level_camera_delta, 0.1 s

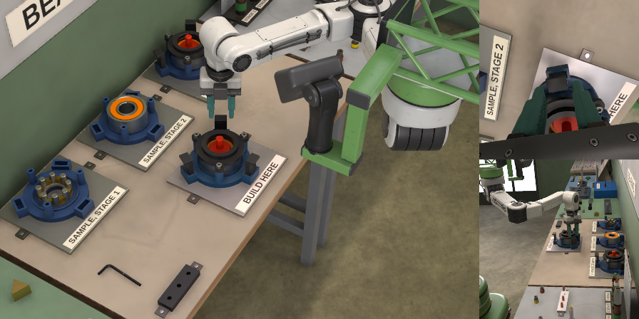R -38 1265 1333, 0 100 0, 100 0 -1, 37. Base. Camera 1364, 0 73 68, 100 0 0

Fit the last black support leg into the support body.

R515458488500500500540 B500500500
